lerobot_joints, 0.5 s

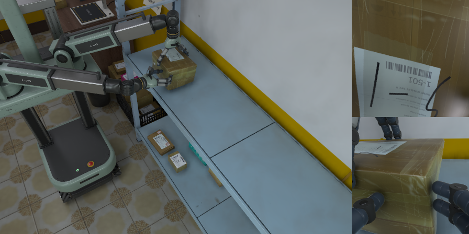R joints -50 89 225 73 -53 9, 421 555 844, -19 95 -25, 98 20 0, 56, tips 0 -39 145, 12 33 146, -12 34 146. L joints 58 108 166 0 -108 31, 347 644 860, 0 0 -100, -2 -100 0, 126, tips 0 85 139, 12 -88 137, -12 -87 137. Torso joints 613. Camera 1366 13 1807, -54 35 -77, 53 85 2
{"right_j1.pos": -49.6, "right_j2.pos": 88.5, "right_j3.pos": 224.7, "right_j4.pos": 73.2, "right_j5.pos": -52.6, "right_j6.pos": 9.2, "right_grip.pos": 44, "right_thumb_x.pos": 0.0, "right_thumb_y.pos": -39.4, "right_thumb_z.pos": 145.4, "right_index_x.pos": 11.5, "right_index_y.pos": 32.9, "right_index_z.pos": 146.5, "right_middle_x.pos": -11.5, "right_middle_y.pos": 34.2, "right_middle_z.pos": 146.3, "left_j1.pos": 57.9, "left_j2.pos": 108.3, "left_j3.pos": 165.9, "left_j4.pos": 0.1, "left_j5.pos": -108.1, "left_j6.pos": 31.0, "left_grip.pos": 100, "left_thumb_x.pos": 0.0, "left_thumb_y.pos": 84.8, "left_thumb_z.pos": 138.7, "left_index_x.pos": 11.5, "left_index_y.pos": -88.1, "left_index_z.pos": 136.9, "left_middle_x.pos": -11.5, "left_middle_y.pos": -86.9, "left_middle_z.pos": 137.1, "t1.pos": 613.1}

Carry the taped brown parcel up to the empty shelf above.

{"right_j1.pos": -50.5, "right_j2.pos": 87.4, "right_j3.pos": 229.2, "right_j4.pos": 73.9, "right_j5.pos": -51.0, "right_j6.pos": 8.4, "right_grip.pos": 32, "right_thumb_x.pos": 0.0, "right_thumb_y.pos": -31.9, "right_thumb_z.pos": 145.1, "right_index_x.pos": 11.5, "right_index_y.pos": 30.6, "right_index_z.pos": 146.2, "right_middle_x.pos": -11.5, "right_middle_y.pos": 30.3, "right_middle_z.pos": 145.8, "left_j1.pos": 58.2, "left_j2.pos": 107.4, "left_j3.pos": 166.1, "left_j4.pos": 0.2, "left_j5.pos": -107.4, "left_j6.pos": 30.0, "left_grip.pos": 100, "left_thumb_x.pos": 0.0, "left_thumb_y.pos": 68.6, "left_thumb_z.pos": 145.2, "left_index_x.pos": 11.5, "left_index_y.pos": -67.8, "left_index_z.pos": 146.0, "left_middle_x.pos": -11.5, "left_middle_y.pos": -66.9, "left_middle_z.pos": 145.4, "t1.pos": 613.1}
